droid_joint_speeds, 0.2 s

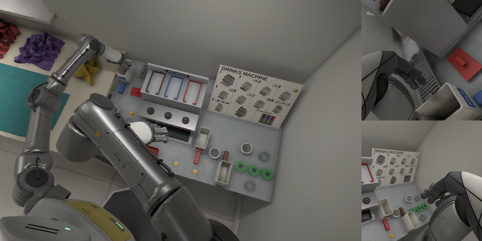R joints 149 44 -96 101 -65 98 -68, 407 6 599, 0 0 -100, 82 -57 0, 104, tips 9 -10 133, 25 112 135, 7 113 135, -11 113 131. L joints 46 57 -29 61 96 -71 -78, 733 500 156, 24 8 -97, -32 95 0, 71, tips 11 -7 134, 26 -94 135, 7 -95 135, -11 -43 72. Torso joints 712. Base. Camera 328 -188 1271, 27 19 -94, 56 -83 0

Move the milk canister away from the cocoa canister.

[0.00, 0.00, 0.00, 0.00, 0.00, 0.00, 0.00, 0.00, 0.000, 0.000, 0.000, 0.000, 0.000, 0.000, 0.000, 0.000, 0.000, 0.000, 0.000, 0.000, -0.05, -0.12, 0.00, -0.16, -0.04, 0.08, -0.16, 0.32, 0.000, 0.000, 0.000, 0.000, 0.000, 0.000, 0.000, 0.000, 0.000, 0.000, 0.000, 0.000, 0.000, 0.000, 0.000, 0.00]
